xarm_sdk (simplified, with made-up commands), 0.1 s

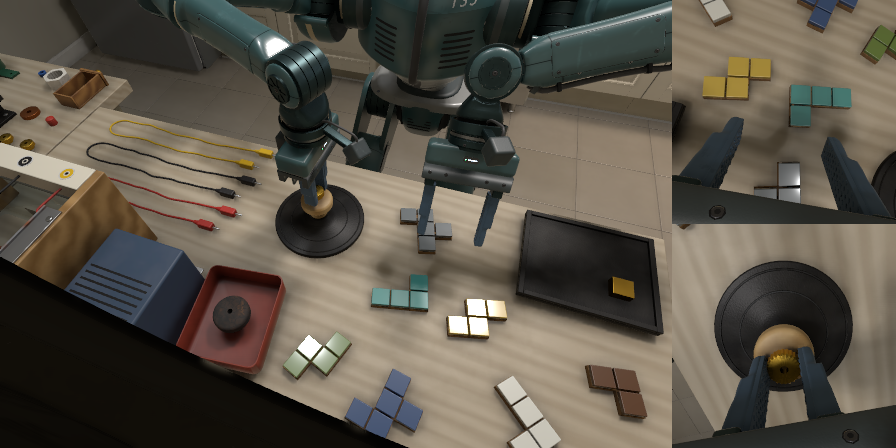R 444 -86 84, 1 0 -100, 100 -6 1, 25. L 466 133 102, 54 3 -84, 7 -100 1, 68. Base. Camera 794 107 555, -52 -24 -82, -35 94 -5
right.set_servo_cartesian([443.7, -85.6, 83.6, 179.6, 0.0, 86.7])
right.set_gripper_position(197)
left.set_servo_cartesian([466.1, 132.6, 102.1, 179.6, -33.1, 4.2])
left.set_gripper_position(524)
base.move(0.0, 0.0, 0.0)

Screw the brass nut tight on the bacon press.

right.set_servo_cartesian([443.5, -85.7, 83.6, 179.6, 0.0, 99.2])
right.set_gripper_position(274)
base.move(-0.2, 0.0, 0.0)
